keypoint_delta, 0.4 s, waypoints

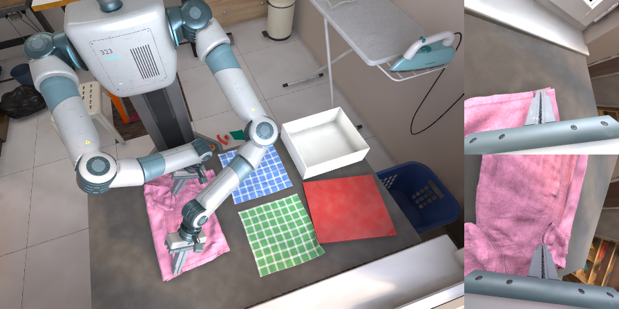R -304 1019 473, -53 82 -21, -76 -57 -31, 2. L -266 1025 171, -37 77 -52, -76 -57 -31, 2. Base. Camera 1048, -6 85 53, 100 7 0

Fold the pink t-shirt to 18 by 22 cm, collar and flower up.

R506501504497497499504502502 L505500501504503501497498498
